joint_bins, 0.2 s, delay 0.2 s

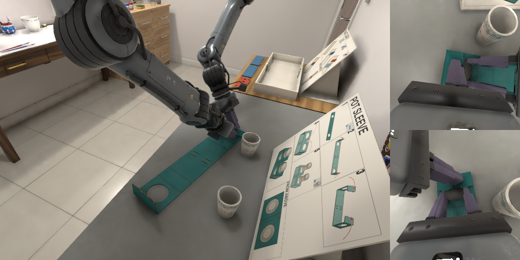R joints 25 4 -102 56 -7 0 -153, 225 163 21, 0 73 -69, 100 0 0, 40. L joints 2 39 -90 86 44 -37 -121, 231 206 25, 58 0 -81, 0 -100 0, 0. Torso joints 647. Base. Camera 523 -430 513, -48 64 -60, 77 63 5

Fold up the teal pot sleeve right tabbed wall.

128 129 128 129 128 128 128 109 128 146 128 157 134 121 118 1 128 128 128 128
